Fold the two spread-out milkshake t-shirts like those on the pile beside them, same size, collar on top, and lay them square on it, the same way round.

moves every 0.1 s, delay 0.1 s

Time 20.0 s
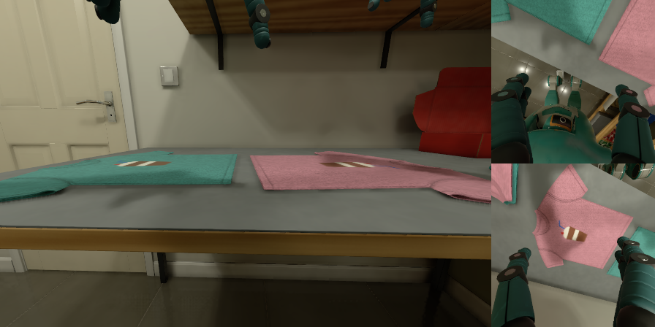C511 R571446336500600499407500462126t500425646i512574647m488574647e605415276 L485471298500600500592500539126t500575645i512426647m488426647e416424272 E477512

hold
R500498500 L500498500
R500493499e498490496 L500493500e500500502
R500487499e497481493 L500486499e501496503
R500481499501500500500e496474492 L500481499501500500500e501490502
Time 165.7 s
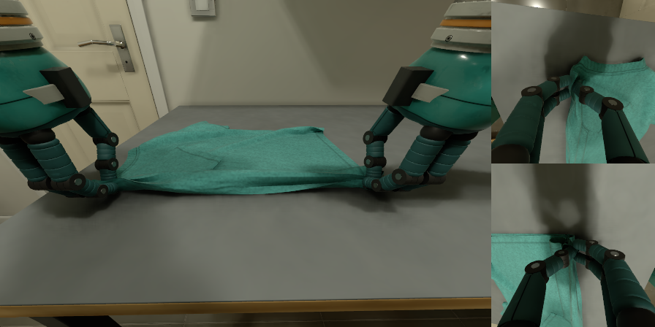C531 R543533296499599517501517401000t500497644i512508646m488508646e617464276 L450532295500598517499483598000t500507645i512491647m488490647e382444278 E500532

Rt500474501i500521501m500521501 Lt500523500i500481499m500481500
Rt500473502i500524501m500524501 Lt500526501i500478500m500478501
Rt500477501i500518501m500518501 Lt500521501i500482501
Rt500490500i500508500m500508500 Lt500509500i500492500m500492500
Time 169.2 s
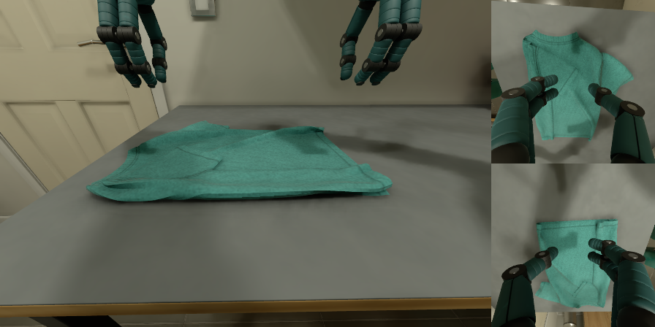C531 R542502326500600501501501400045t500468645i512531646m488531647e606452285 L460502328500600500498500600045t500532645i512470646m488469646e397432286 E500532

R500500511 L504500511500500500500
hold
hold
hold
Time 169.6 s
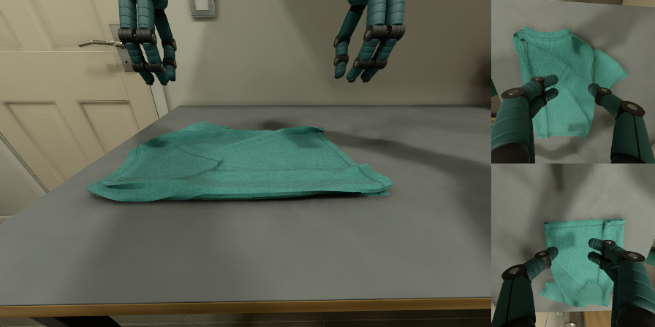C531 R542502330500600500502500400045t500468645i512531646m488531647e603452288 L462502332500600500498500600045t500532645i512470646m488469646e402433289 E500532

R499501504t500504500i500496500m500496500 L501501507
R499503509i500498500m500497500 L503502516
R499505514t500511497i500492498m500491498 L505505524
R499507517t500502500i500499500m500498500 L506508530
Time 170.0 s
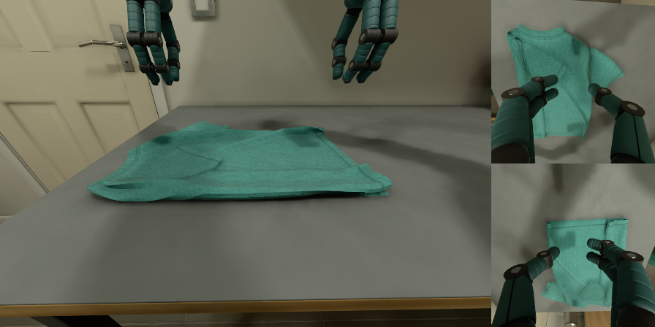C531 R542503333500600500501500400040t500472645i512529646m488528647e602452288 L463503336500600500498500600045t500532645i512470646m488469646e403434291 E500532

R499510519499500500500t500509498i500493499m500493499 L506511534
R499513520t500496501i500501501m500502501 L507512535
R499515519 L507514532
R499517517499500500500 L506516529
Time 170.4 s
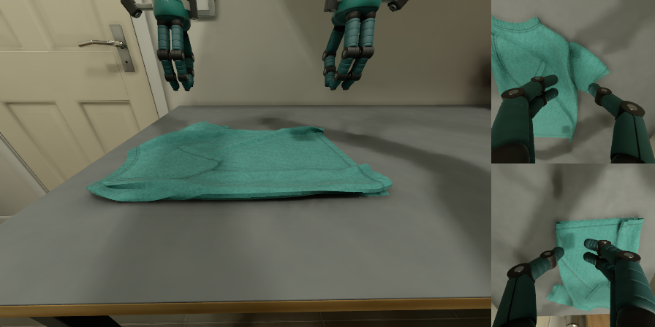C531 R542508341500600499501499400031t500476644i512525646m488524646e598455292 L465508351500600499498501600045t500532645i512470646m488469646e413439297 E500532

R499518514t500498501 L505518525501500499500
R499519512 L504519521
R499520509500500500500 L503519516
R500522507 L502520511
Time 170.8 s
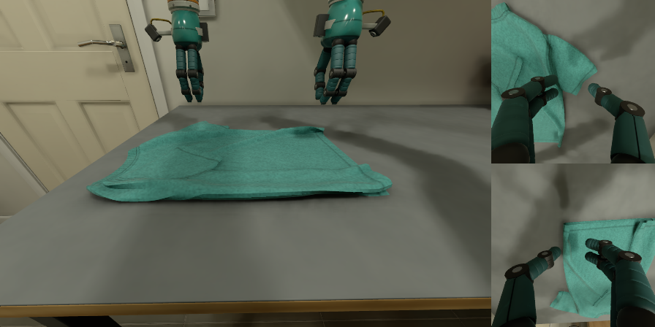C531 R541515347500600498501498400037t500473645i512526646m488526647e594459294 L467516361501600500498500600045t500532645i512470646m488469646e422447301 E500532

R500523504 L501522507
R500523502 L501523503
R500524500 L501524501
R500525500 L500524500
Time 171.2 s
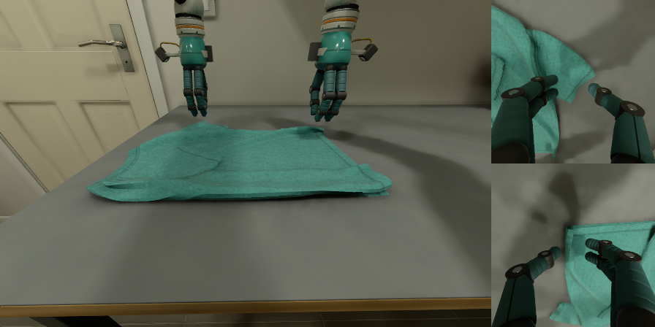C531 R541526349500600497502497400036t500473646i512526646m488526647e592464295 L468525363500600500499500600045t500532645i512470646m488469646e426453302 E500532

R500520500 L500519500
R500514500 L500514500
R500507500 L500507500
hold
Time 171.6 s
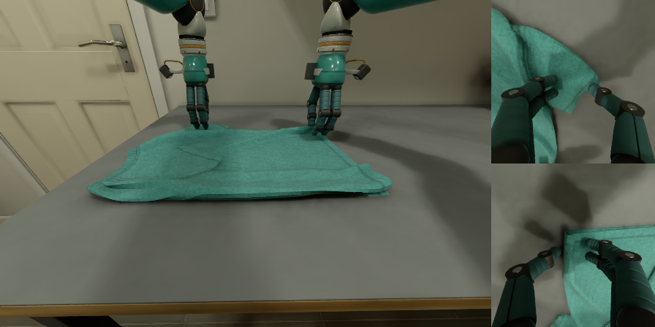C531 R541533349500600497502497400036t500473646i512526646m488526647e592468295 L468533363500600500498500600045t500532645i512470646m488469646e427457303 E500532

hold
R500500500
R500501500 L500501500
R500503500 L500502500
R500504500 L500503500
R500503500 L500503500
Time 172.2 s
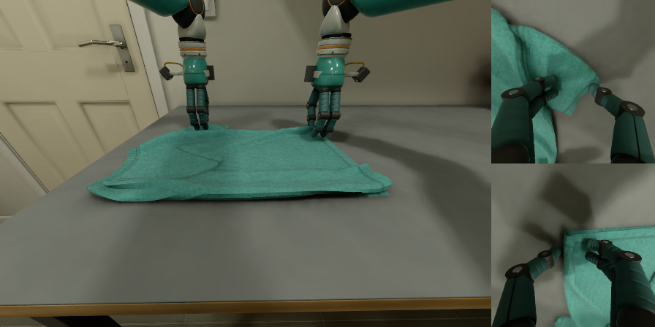C531 R541534349500600497502497400036t500473646i512526646m488526647e591468295 L468533363500600500498500600045t500532645i512470646m488469646e427458303 E500532

R500503500 L500504500
R500503500 L500504500
R500503500 L500503500
R500503500 L500503500
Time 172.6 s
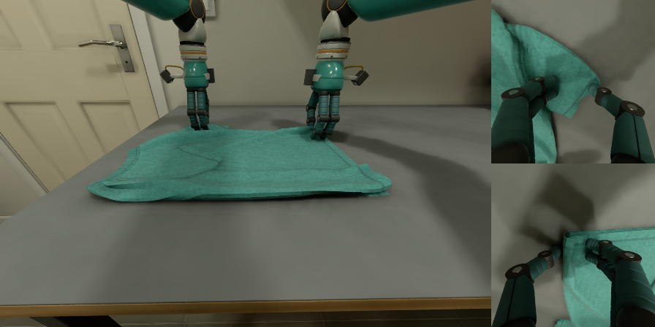C531 R541536349500600497502497400036t500473646i512526646m488526647e591469295 L468535363500600500498500600045t500532645i512470646m488469646e427459303 E500532

R500504500
R500505500 L500504500
R500504500 Li500500501
Ri500501501
Li500499501
Rt500499500m500501501
L500503500t500499501
R500503500 Lm500500501
Ri500501501
Rm500502501
hold
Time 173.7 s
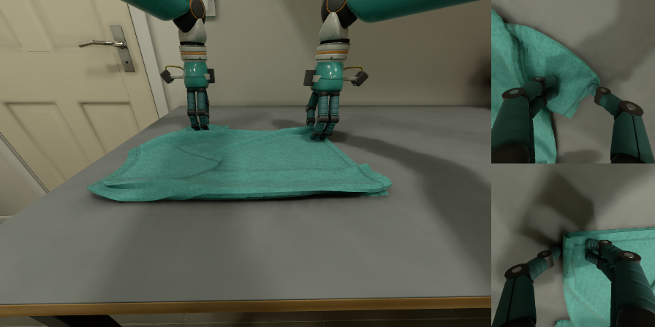C531 R541536349500600497502497400037t500472645i512526647m488526647e591469295 L468535363500600500498500600044t500531646i512470647m488470647e427459303 E500532

Ri500502501
Rt500504500i500497500m500497500 Lt500494499i500504500m500505500
Rt500505500i500495500m500495500 Li500505500m500506500
R500503499t500505500 L500503499i500505500
R500503499t500505500i500495500m500495500 L500503499t500495500i500505500m500506500
R500503499t500505500i500495500m500495500 L500504499t500495500i500505500m500506500
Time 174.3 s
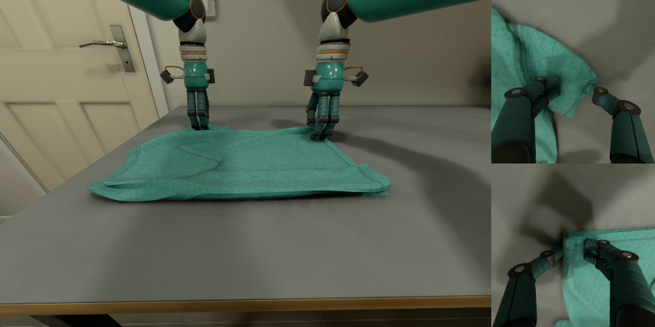C531 R541536348500600497502497400029t500477645i512523647m488523647e591469295 L468535363500600500499500600036t500527645i512473647m488473647e427459303 E500532

R500503499t500505500i500495500m500495500 L500503499i500505500m500506500
R500504499t500505500i500495500m500495500 L500503499t500495500i500505500m500506500
R500504499t500505500i500495500m500495500 L500504500t500495500i500505500m500506500
R500503499t500505500i500495500m500495500 L500504500t500495500i500505500m500506500
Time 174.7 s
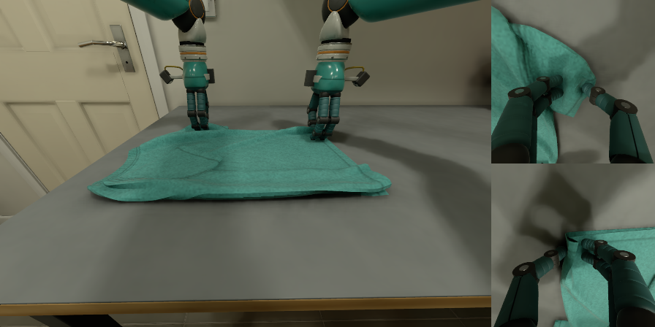C531 R541536347500600497502497400020t500483645i512520647m488519647e592469295 L468535362500600500498500600028t500522646i512477647m488478647e426459303 E500532

Rt500505500i500495500m500495500 L500504499t500495500i500506500m500506500
R500504500t500505500i500495500m500495500 L500504499t500495500i500506500m500507500
R500504499t500505500i500495500m500494500 Lt500495500i500506500m500507500
Rt500505500i500495500 L499504500t500494500i500506500m500507500
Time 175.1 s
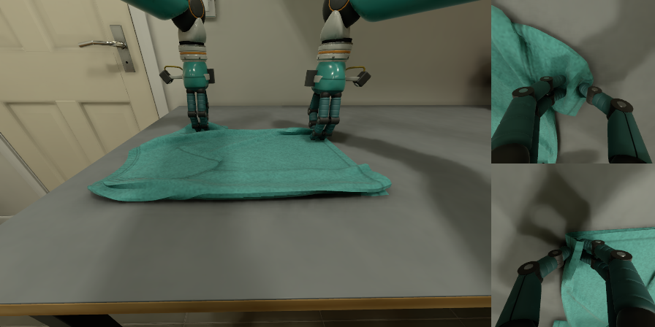C531 R541536346500600497502497400010t500488645i512516647m488516647e593469295 L468535361500600500499500600018t500517646i512482647m488483647e426458303 E500532

Rt500505500i500495500m500494500 L499503499t500494500i500506500m500507499
R501504501t500505500i500494500m500494500 Lt500494500i500506500m500508499
Rt500505500m500499500 L499504500t500494499i500507499m500507499
R500504501t500506500i500493499m500499499 L500504499t500494499i500507499m500506499
